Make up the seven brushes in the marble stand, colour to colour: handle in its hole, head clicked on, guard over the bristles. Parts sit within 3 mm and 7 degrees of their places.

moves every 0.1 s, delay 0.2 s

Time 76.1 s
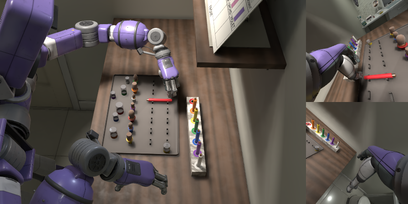C550 R488698345500600500599500513096t515488623i521606624m504606625r487607622e422679285 L512742468515597479469525592034t515478625i524429625m507429626r490460566e429704515

L482506502511512490500e485495511
L482509502510512490500e484496511
L484513502509511491500
L488515502507509493500
L494512501505507495500
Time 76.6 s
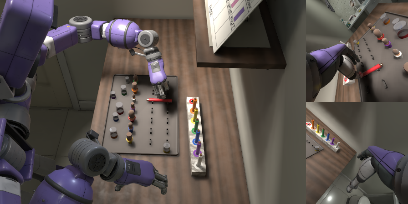C550 R488698344500600500599500513096t515488623i521606624m504606625r487607622e422679285 L504745470530595494494508599034t515478625i524429625m507429626r490460566e422703520

L498507500
L500503500501501499500
L500500500
hold
L500501500t500497500i500503500m500504500
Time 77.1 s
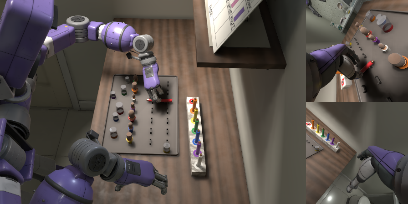C550 R488698344500600500599500513096t515488623i521606624m504606625r487607622e422679285 L501750470538593498505500600034t515478625i524429625m507429626r490460566e419704521

L500509500t500494500i500505500m500506500
L499518499500500501500m500506500
L499520499t500495500i500505500m500506499
L500516500t500495500i500505500m500506499
L500509500i500505500m500506500
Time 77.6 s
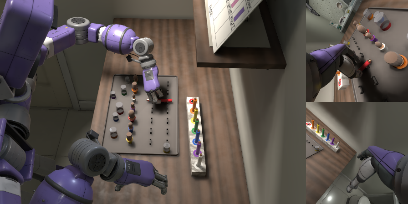C550 R488698345500600500599500513096t515488623i521606624m504606625r487607622e422679285 L500755470537593498505500600023t515472625i524433625m507434626r490460566e419705521

L500503500t500496500i499505500m500505500
Lt500495500i500505500m500505500
Lt500499500i500505500m500506500
Li500506500m500501500
Li500506500
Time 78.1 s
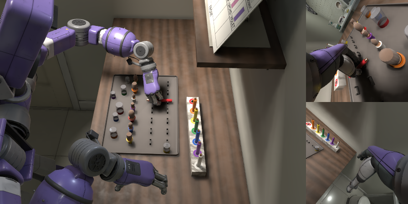C550 R488698344500600500599500513096t515488623i521606624m504606625r487607622e422679285 L500758470537593498505500600011t515468625i524441626m507442626r490460566e419707520

Lt500499499
Lt501489497i499503498m499506498
Lt502481494i498506496m499509496r500500497
Lt503476492i497509496m499511495
Li498510496r500500497
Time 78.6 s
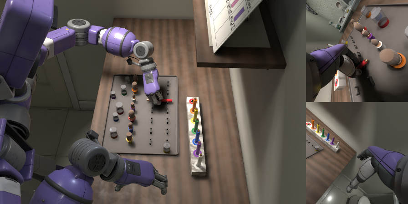C550 R488698344500600500599500513096t515488623i521606624m504606625r487607622e422679285 L500758470537593498505500600009t515468625i524444626m506444625r490460566e419707520

Lt501485495i499507497m499507497r500500497
L501496500499499501500i499507497r500500497
L501488500498498502500
L505482500495495503500m500508497r500500497
L510480499492491506500
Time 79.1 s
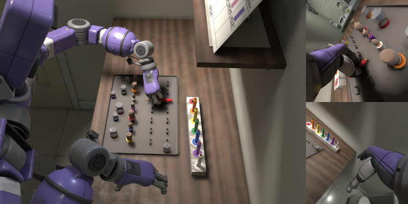C550 R488698344500600500599500513096t515488623i521606624m504606625r487607622e422679285 L500757470536593498504501600008t515467624i524444625m506444625r490459561e419707520

L513482499490489509500
L514485499489488509500r500499498
L514488499489487509500e508497496
L512489499488487509500e508498496
L511491499488487509500r500499499e506500496
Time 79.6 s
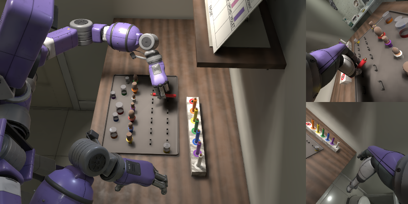C550 R488698344500600500599500513096t515488623i521606624m504606625r487607622e422679285 L506748469525596488485516597008t515467624i524444625m507444626r490459557e422706518

L511492500488487509500
L510493500489487509500
L509494499489488509500
L509494499488488509500
L508495500489487509500
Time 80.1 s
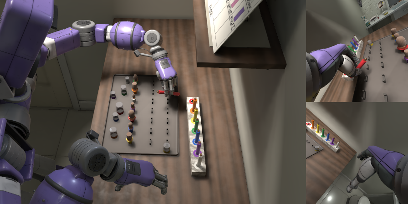C550 R488698345500600500599500513096t515488623i521606624m504606625r487607622e422679285 L511743468513595471458531585008t515467624i524444625m507444626r490458556e425706516

L508495501489487509500
L508495501488487509500
L508495500488487509500
L507495499489488509500
L507495500489487509500
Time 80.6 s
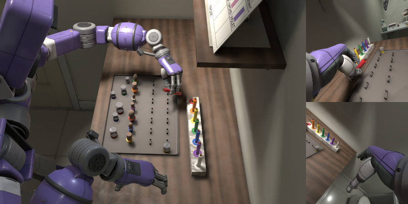C550 R488698345500600500599500513096t515488623i521606624m504606625r487607622e422679285 L515740468506588454434539565008t515467624i524444625m507444626r490458556e426707515

L507495500488487509500
L507495500488487509500e498498503
L508495500489488509500
L508495500489488509500
L508497500488487509500t501485496i498506498m499509496r499499500
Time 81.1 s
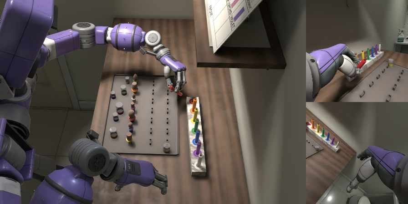C550 R488698344500600500599500513096t515488623i521606624m504606625r487607622e422679285 L519737467505576435414536536008t515467624i524444625m507444626r490458556e425708516

L509497500489487509500
L509497500489487509500
L510498500489488509500
L512500500488487509500
L514500500488487509500
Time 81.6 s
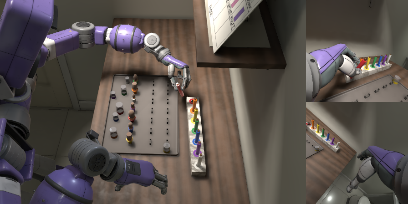C550 R488698344500600500599500513096t515488623i521606624m504606625r487607622e422679285 L524734466509562422403525508008t515467625i523443625m506444626r489457556e424708517

L515501500488487509500
L517502501489488509500
L518504501490488509500
L517504500491490507500
L514505500493492505500
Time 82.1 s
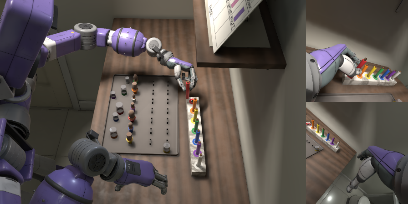C550 R488698345500600500599500513096t515488623i521606624m504606625r487607622e422679285 L532735466518548414402509484008t515467625i523443625m506444626r489457556e426708515

L510504500496495503500
hold
L501500500500499501500
hold
hold
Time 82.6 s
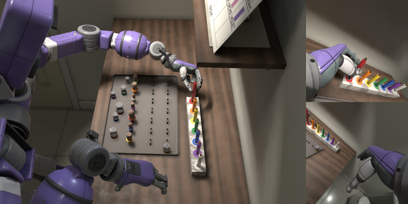C550 R488698344500600500599500513096t515488623i521606624m504606625r487607622e422679285 L538736466524542412403500474008t515467625i523443625m506444626r489457556e430709512

hold
L500504501501500498500
L500509501502500497500
L500514500
L500514499t500485495m499509495
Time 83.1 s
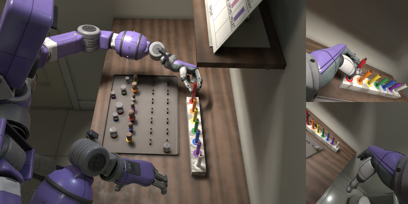C550 R488698344500600500599500513096t515488623i521606624m504606625r487607622e422679285 L538737466524542413404502474008t515467625i523443625m506444626r489457556e429709512

L500515499
L500514500e501506496
L500511500e501504497
L500507500e501503498
hold
